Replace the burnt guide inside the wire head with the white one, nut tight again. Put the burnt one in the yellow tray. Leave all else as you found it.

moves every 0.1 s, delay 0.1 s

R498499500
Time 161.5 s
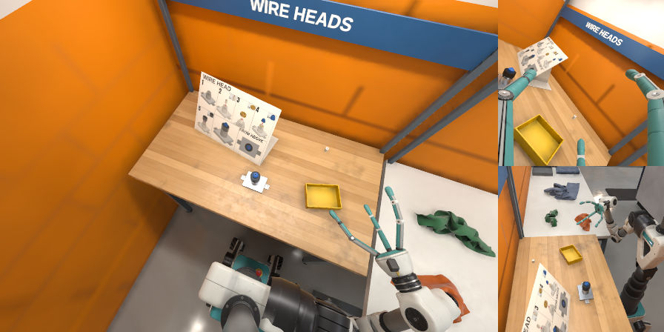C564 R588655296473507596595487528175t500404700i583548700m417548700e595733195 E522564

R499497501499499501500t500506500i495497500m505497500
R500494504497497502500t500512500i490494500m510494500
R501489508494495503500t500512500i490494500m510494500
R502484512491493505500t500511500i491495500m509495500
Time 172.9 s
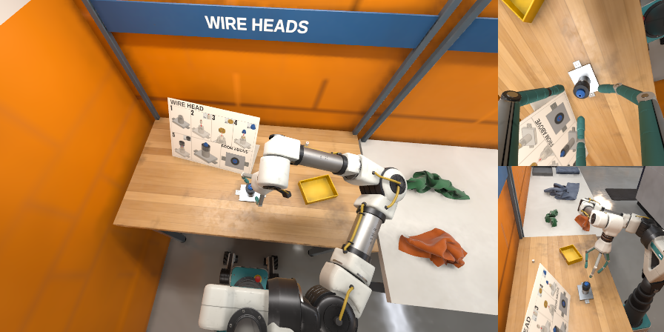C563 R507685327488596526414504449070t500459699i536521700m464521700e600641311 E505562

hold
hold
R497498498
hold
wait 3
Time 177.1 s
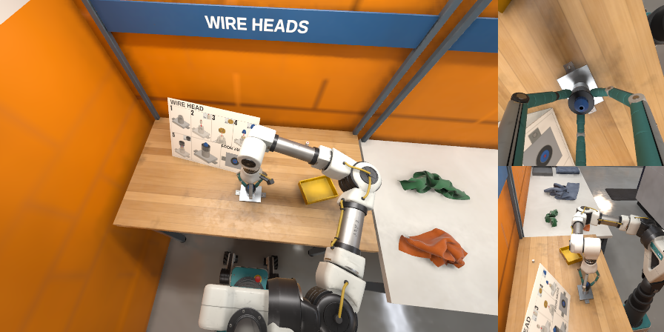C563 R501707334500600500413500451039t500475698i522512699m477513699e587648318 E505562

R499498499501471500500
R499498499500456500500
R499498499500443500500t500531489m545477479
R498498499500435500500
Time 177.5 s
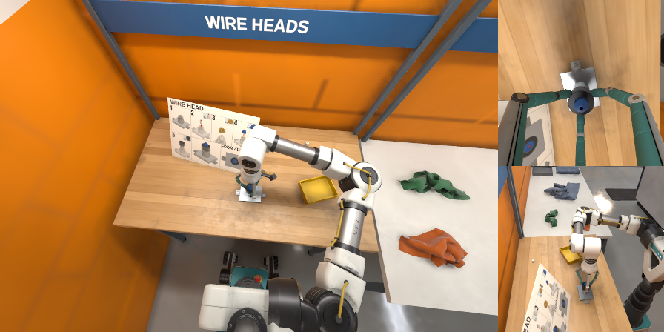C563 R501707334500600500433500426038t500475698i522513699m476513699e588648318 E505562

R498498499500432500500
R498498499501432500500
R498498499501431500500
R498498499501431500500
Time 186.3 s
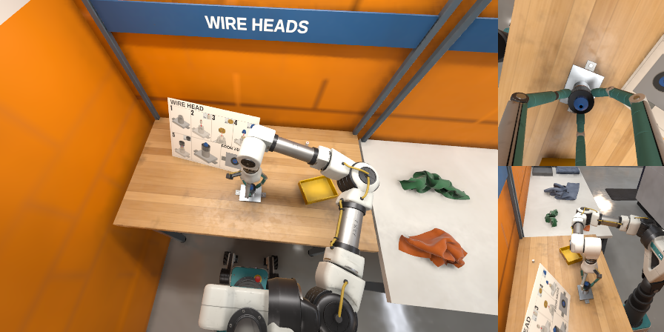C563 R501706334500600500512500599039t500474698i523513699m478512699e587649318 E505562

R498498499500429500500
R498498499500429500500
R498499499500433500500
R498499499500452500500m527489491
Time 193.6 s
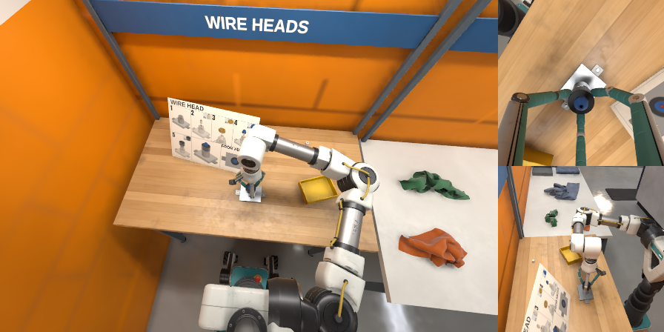C563 R501706334500600500481500598039t500474699i523513699m477513699e587649318 E505562

R498498499500432500500
R498498499500453500500
R498498499500476500500
hold
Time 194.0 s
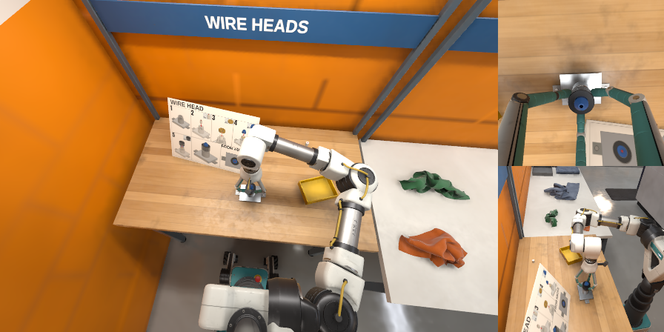C563 R501706334500600500417500555039t500474699i523513699m477513699e586651319 E505562

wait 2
Rt500515496i480488493m521490493
Rt500505499i493496498m507497498
Rt500499500i501500500m499500500
R498498499500502500500t500499500i501501500m499501500
R499499499500507500500t500499500i501501500m499501500
R499499499500515500500t500499500i502501500m499501500
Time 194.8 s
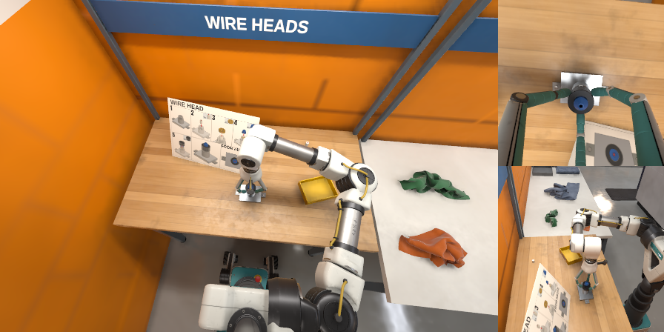C563 R501706334500600500414500551044t500472699i525514700m475514700e586651319 E505562

R499499499500534499500t500497500i503502500m497502500
R499499499500553499500
R499499499500566499500i502501500
R499499499500570500500t500499500i501501500e504496498
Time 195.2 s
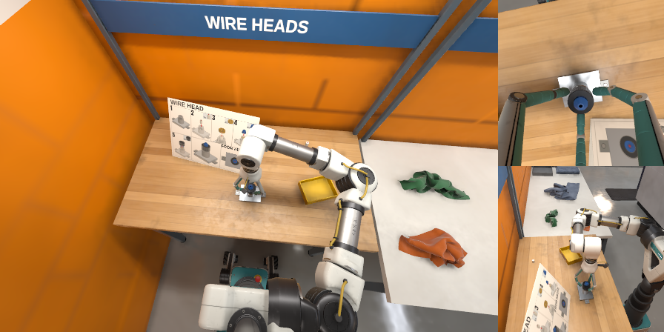C563 R501706334500600500436500577050t500469699i527516700m472516700e586650319 E505562

R499499499500571500500
R499499499500572500500t500499500
R499499499500572499500
R499499499500572499500
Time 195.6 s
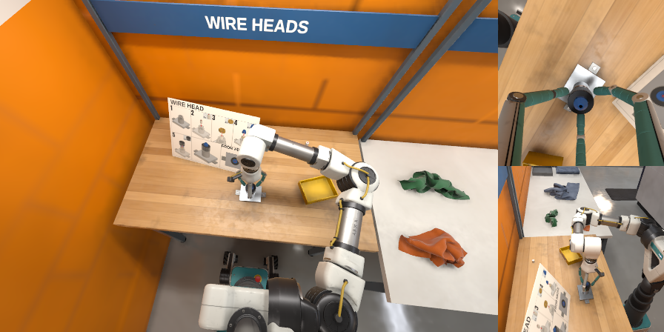C563 R501706334500600500516500599052t500468699i528516700m472516700e587649319 E505562

R499499499500572500500
R499499499500572500500
R499499499500572500500e504494498
R499499499500572499500
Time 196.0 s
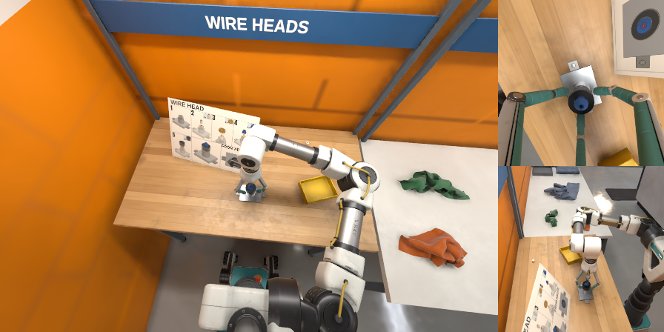C563 R501706334500600500586500551052t500467699i528516700m472516700e587648318 E505562

R499499499500572499500
R499499499500572499500
R499499499500571499500
R499499499500571499500
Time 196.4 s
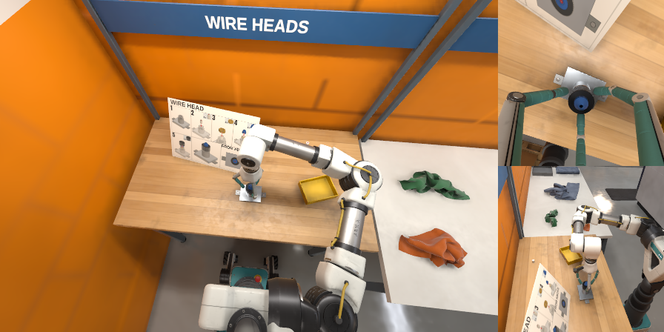C563 R501706334500600500595500468052t500467699i528516700m472516700e587646318 E505562

R499499499500572500500
R499499499501572500500
R499499499500572499500
R499499499500572499500e500493499
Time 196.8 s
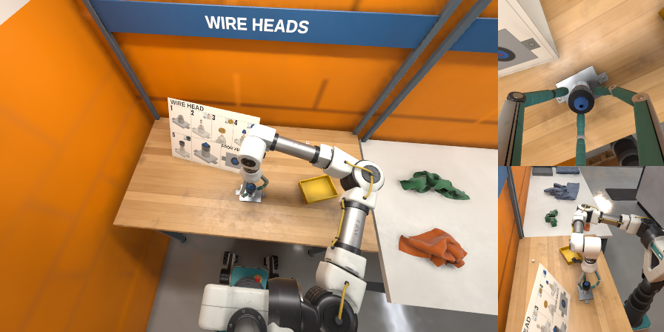C563 R501706334500600500537500407052t500467699i528516700m472516700e588644318 E505562

R498499499500572499500
R499499499500572500500
R499499499500572500500
R499499499500568500500
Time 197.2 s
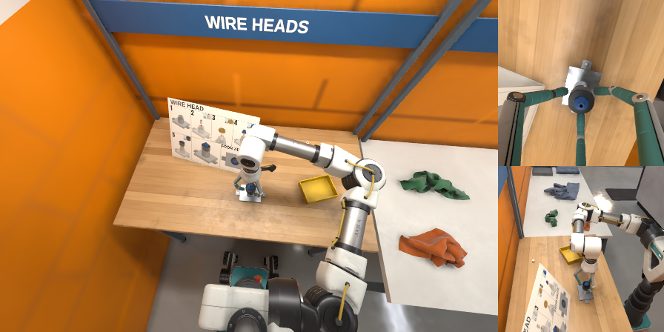C563 R501706334500600500453500412052t500467699i528516700m472516700e588642317 E505562

R499499500500548499500
hold
R499499499500507500500
hold
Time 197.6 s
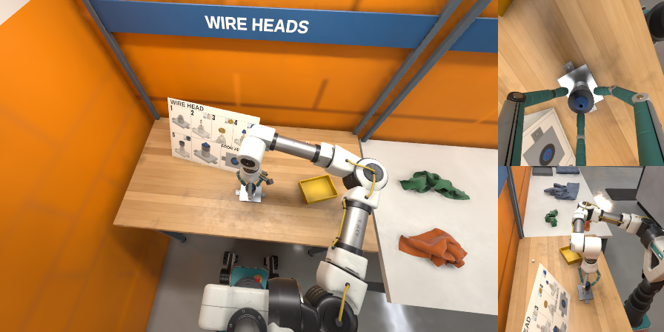C563 R501706334500600500410500456052t500467699i528516700m472516700e587640317 E505562

hold
Rt500502500i497498500m503499500
Rt500504500i496497500m505498500
R499499499500499500500t500504500i496497500
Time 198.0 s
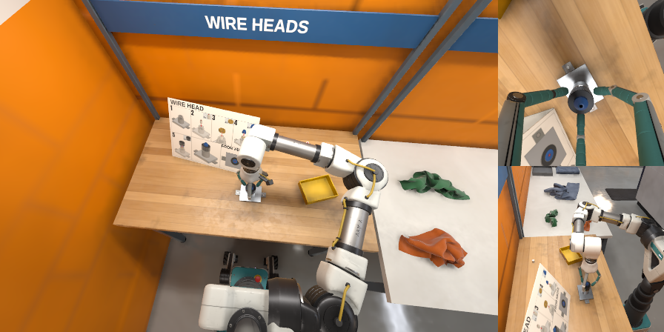C563 R501706334500600500410500457051t500468699i528516700m472516700e588640317 E505562

R499499499500497500500t500504500i496497500m504497500
R499499499500490500500t500504500i495497500m500499500
R499499499500480500500t500503499i495497498m505497498
R499499500500461500500t500511497i485491495m516492495e501503500
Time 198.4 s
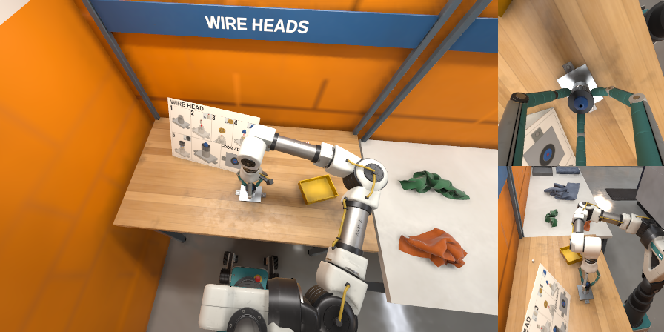C563 R501706334500600500411500454043t500472699i524514700m475513700e588641317 E505562

R498499500500445500500t500518494i477485491m526487491
R499499499500434500500t500520494i475483490m528486490
R499499499501430500500i474483490
R499498499501429500500m526486491
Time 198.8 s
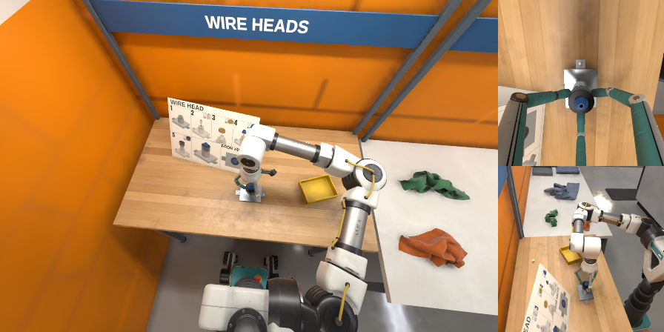C563 R501706334500600500450500413040t500474698i523514699m478513699e588642317 E505562

R499498499500429500500
R499498499500429500500e501504500
R499498499500429500500
R499498499500428501500
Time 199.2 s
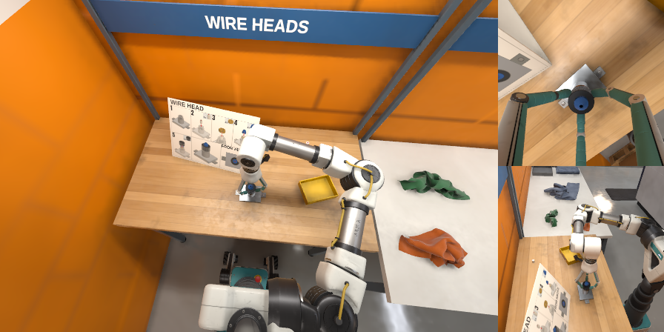C563 R501706334500600500533500406039t500474698i522514699m477513699e587644318 E505562

R499499499500428501500
R499498499500429501500
R499498499501429501500t500518495i475482490m527487490
R499498499501429500500
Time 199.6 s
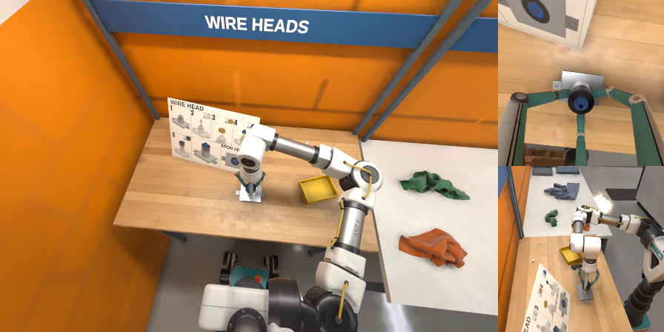C563 R501706334500600500593500464039t500474698i522514699m477513699e587646318 E505562

R499498499500429500500
R498498499500429500500e501502500
R498498499500429501500
R499498499500429501500
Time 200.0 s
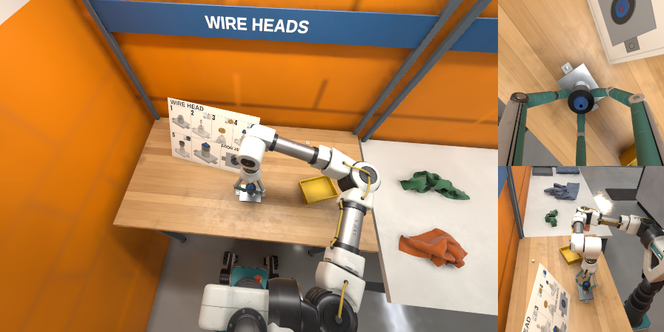C563 R501706334500600500589500546039t500474698i523514699m478513699e587648318 E505562

R499498499500429500500
R498498499500428500500
R498498499500428500500
R498498499500429500500
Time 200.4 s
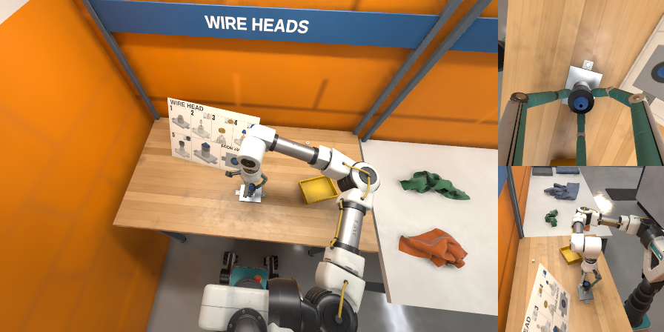C563 R501705334500600500523500597039t500474698i523513699m478513699e587649318 E505562

R498499499500429500500
R498498499500429500500
R499498499500433500500e502501499
R499498499500452500500
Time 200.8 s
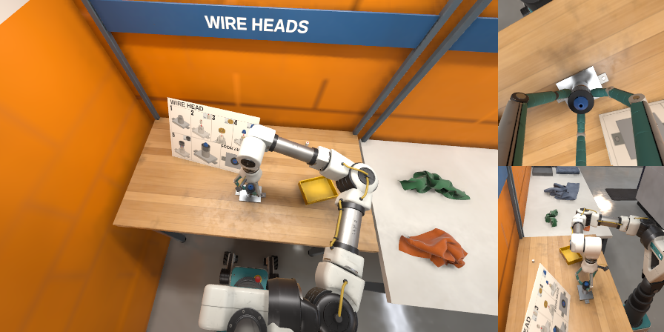C563 R501705334500600500441500581039t500474698i523513699m478513699e586650318 E505562

Ri475482490m527488491
hold
hold
hold
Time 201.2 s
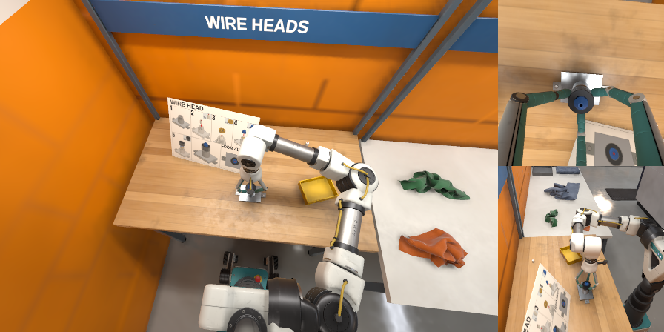C563 R501705334500600500413500550039t500474698i523513699m478513699e586650318 E505562

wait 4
Rt500509498i487491496m513493496
Rt500501500i500500501m500500501
Rt500499500i501500500m499500500
R498498498500502500500t500499500i501501500m499501500
R498499498500507500500t500498499i501501499m499501499
R499499499500515500500t500498500i502501500m499501500
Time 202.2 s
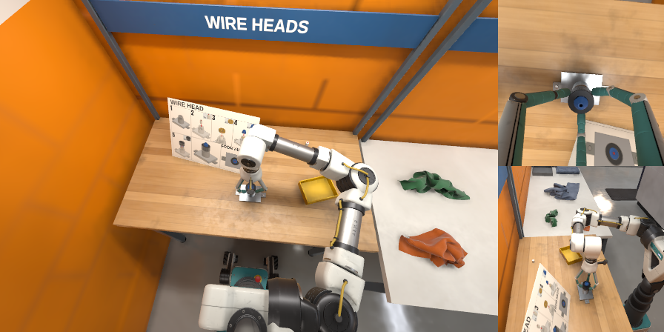C563 R501705334500600500414500551045t500471699i525514700m476515700e587650318 E505562

R499499499500534500500t500497500m498501500
R499499499500553499500t500499500i502501500m499501500
R499499499500566499500i502501500m498501500
R499499499500570500500t500499501m498501500
